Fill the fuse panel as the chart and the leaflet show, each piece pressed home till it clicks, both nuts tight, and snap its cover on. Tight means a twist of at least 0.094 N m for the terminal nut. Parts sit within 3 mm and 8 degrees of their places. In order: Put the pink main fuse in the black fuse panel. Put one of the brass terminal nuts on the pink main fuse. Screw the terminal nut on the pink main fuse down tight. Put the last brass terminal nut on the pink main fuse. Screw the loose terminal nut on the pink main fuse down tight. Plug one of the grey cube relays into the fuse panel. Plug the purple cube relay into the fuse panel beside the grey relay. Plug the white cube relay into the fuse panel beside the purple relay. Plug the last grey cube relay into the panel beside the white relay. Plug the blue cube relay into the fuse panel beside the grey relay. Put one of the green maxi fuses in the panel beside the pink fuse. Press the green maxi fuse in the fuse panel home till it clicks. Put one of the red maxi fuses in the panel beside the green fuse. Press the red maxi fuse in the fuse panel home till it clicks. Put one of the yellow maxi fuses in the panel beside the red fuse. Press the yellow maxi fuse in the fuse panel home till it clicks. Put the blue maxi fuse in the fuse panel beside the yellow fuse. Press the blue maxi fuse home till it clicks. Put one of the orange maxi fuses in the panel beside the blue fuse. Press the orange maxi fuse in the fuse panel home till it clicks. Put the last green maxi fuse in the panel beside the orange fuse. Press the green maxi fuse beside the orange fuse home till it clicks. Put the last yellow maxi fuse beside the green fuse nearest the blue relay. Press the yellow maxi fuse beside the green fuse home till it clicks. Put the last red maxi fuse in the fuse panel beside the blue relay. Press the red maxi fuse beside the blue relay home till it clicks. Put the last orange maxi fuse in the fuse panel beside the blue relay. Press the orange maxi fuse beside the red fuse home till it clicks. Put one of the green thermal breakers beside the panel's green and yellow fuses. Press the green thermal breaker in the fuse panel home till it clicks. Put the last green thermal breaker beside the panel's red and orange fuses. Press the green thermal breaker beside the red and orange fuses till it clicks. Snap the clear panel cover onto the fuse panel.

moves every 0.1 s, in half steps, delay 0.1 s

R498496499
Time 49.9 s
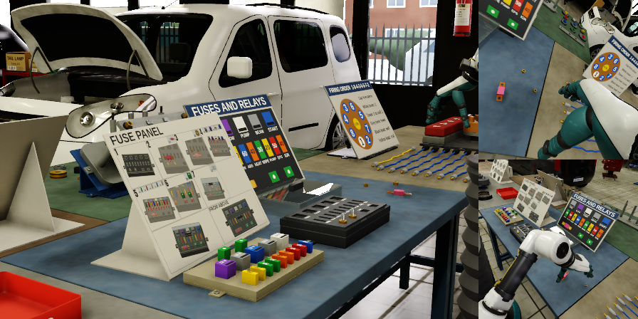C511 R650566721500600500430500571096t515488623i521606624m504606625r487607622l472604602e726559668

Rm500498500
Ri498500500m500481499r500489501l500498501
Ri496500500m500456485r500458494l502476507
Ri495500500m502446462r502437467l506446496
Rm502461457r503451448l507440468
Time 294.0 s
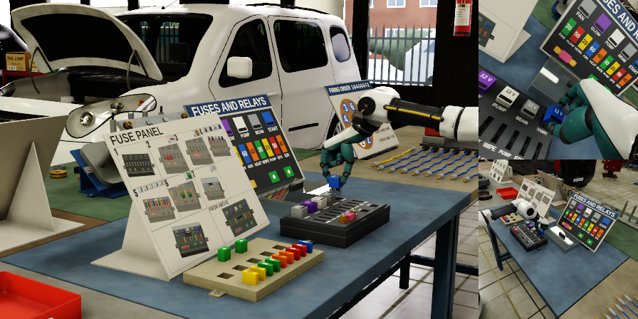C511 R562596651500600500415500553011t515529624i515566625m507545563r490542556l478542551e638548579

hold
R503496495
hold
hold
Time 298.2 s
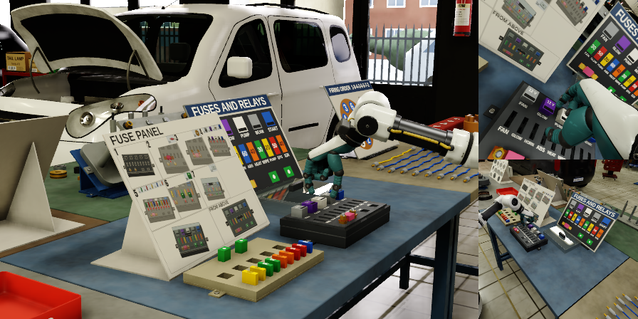C511 R548594613499600501416499554024t515519624i515574625m506543574r490540566l478539559e641564568

R459496395
R461498397
R461498395
R461496395
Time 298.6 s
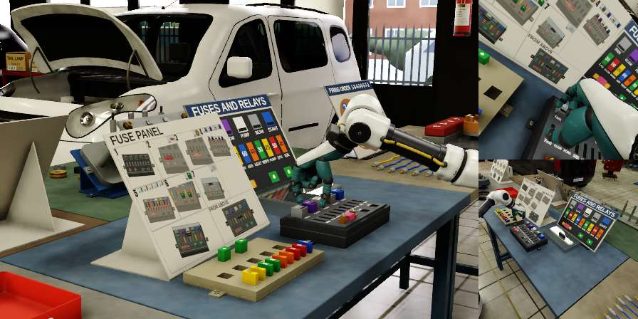C511 R539594592499600501416499554024t515519624i515574625m506543574r490540566l478539560e632572554

R461496397499500498500
R461496397
R461498397
R461496395
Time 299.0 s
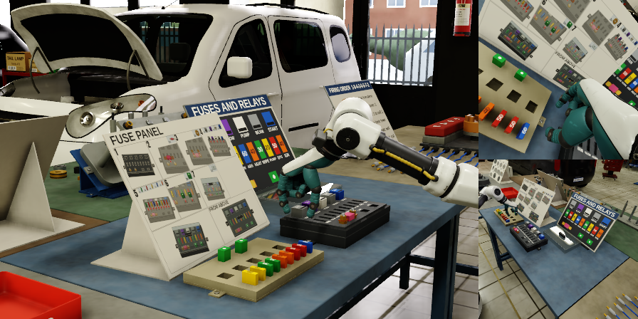C511 R531594571500600500416500554024t515519624i515574625m506543574r490540566l478539560e623575536

R461496395
R461498397
R461498397
R461502397
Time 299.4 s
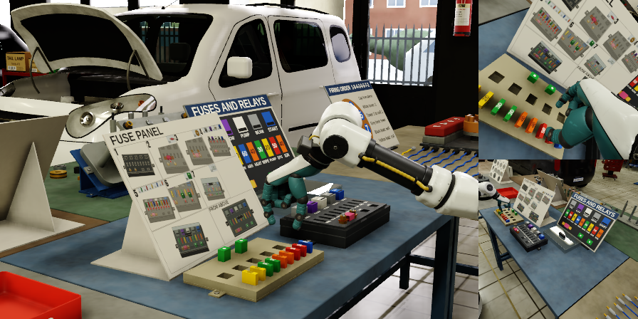C511 R522594550500600500416500554024t515519624i515574625m506543574r490540566l478539560e616573518

R463508401
R471530421
R482548445
R492554473
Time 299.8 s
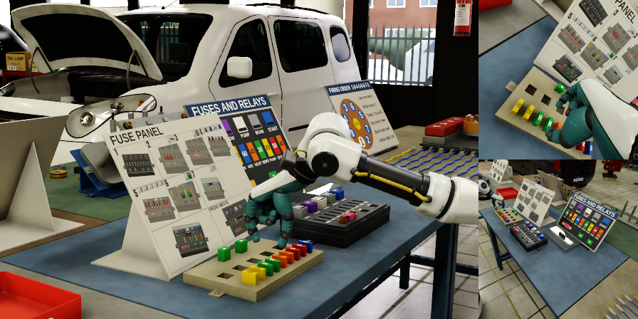C511 R516600533500600501416500554024t515519624i515574625m506543574r490540566l478539560e613571507

R499544490
R502526499
hold
hold
